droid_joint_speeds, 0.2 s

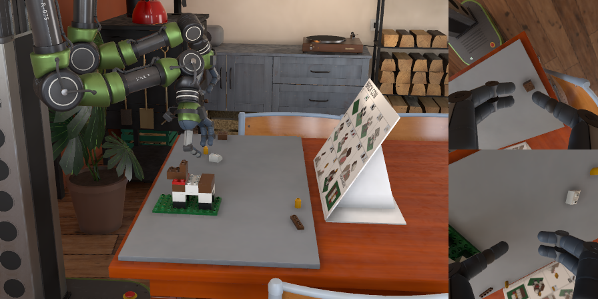R joints -34 -2 101 -26 -112 -41, 431 -42 99, 28 17 -95, 28 93 25, 42, tips 0 -30 129, 12 29 131, -12 29 130. L joints 17 -14 123 -23 -79 -143, 390 356 164, -1 -3 -100, 56 83 -3, 24, tips 0 21 129, 12 -20 131, -12 -20 131. Torso joints 692. Base. Camera 606 -1503 610, -8 94 -33, 100 8 0

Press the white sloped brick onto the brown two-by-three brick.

[-0.42, 0.57, -0.90, -0.47, 0.28, -1.26, 0.67, 0.000, 0.000, 0.000, 0.000, 0.000, 0.000, 0.000, 0.000, 0.000, 0.21, 0.07, -0.07, 0.03, 0.05, -0.06, 0.81, 0.000, 0.000, 0.000, 0.000, 0.000, 0.000, 0.000, 0.000, 0.000, 0.000, 0.000, 0.000, 0.00]
